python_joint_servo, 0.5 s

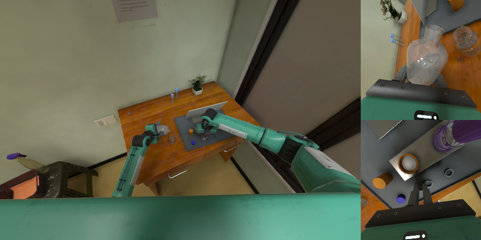R joints 47 31 -74 86 -125 80 57, 569 -164 30, 0 0 -100, -7 -100 0, 11. L joints 1 3 -11 97 17 -40 94, 624 123 66, 78 -33 -53, -60 -13 -79, 59. Torso joints 725. Base. Head -1 52. Camera 131 -2 776, 62 -1 -79, -2 -100 0
right.servo_j([0.826, 0.543, -1.291, 1.494, -2.188, 1.395, 0.989])
right.gripper.move(0.011)
left.servo_j([0.016, 0.050, -0.201, 1.688, 0.299, -0.706, 1.635])
left.gripper.move(0.059)
torso.move(0.725)
base.move(0.000, 0.000, 0.000)
head.move(-0.019, 0.903)

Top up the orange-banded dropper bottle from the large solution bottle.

right.gripper.move(0.008)
left.servo_j([0.089, 0.069, -0.154, 1.642, 0.649, -0.852, 1.732])
left.gripper.move(0.054)
